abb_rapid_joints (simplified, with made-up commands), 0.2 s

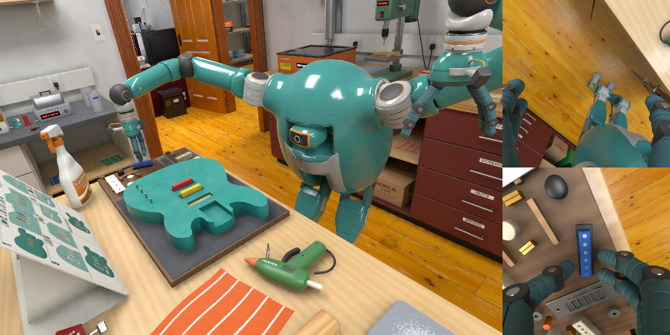R joints 112 111 -95 92 -75 84 -50, 417 -564 928, -2 -2 -100, -61 -79 3, 24, tips 0 -21 145, 12 20 147, -12 20 146. L joints 84 124 -23 119 -47 110 -24, 287 380 1134, 0 1 -100, 50 -87 0, 126, tips 0 75 145, 12 -74 147, -12 -74 147. Torso joints 405. Base. Camera 959 438 1397, -67 -57 -48, -60 79 -11
T_ROB_R: MoveAbsJ [111.5,111.2,-95.5,91.5,-75.1,83.6,-49.6], v10, fine, tool0;
T_ROB_R: g_MoveTo 24.1;
T_ROB_R: Set_thumb [0.0,-21.3,145.4];
T_ROB_R: Set_index [11.5,20.3,147.0];
T_ROB_R: Set_middle [-11.5,19.6,146.4];
T_ROB_L: MoveAbsJ [83.8,124.4,-23.2,118.7,-47.1,109.8,-23.6], v10, fine, tool0;
T_ROB_L: g_MoveTo 126.1;
T_ROB_L: Set_thumb [0.0,75.1,145.4];
T_ROB_L: Set_index [11.5,-74.0,146.6];
T_ROB_L: Set_middle [-11.5,-74.0,146.6];
Set_torso [405.2];
Set_base [0.0,0.0,0.0];

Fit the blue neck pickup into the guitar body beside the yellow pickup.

T_ROB_R: MoveAbsJ [110.7,110.7,-95.9,91.2,-75.0,82.3,-49.8], v40, fine, tool0;
T_ROB_R: g_MoveTo 23.9;
T_ROB_R: Set_thumb [0.0,-20.5,145.6];
T_ROB_R: Set_index [11.5,20.3,146.9];
T_ROB_R: Set_middle [-11.5,19.5,147.2];
Set_base [-0.1,0.0,0.0];
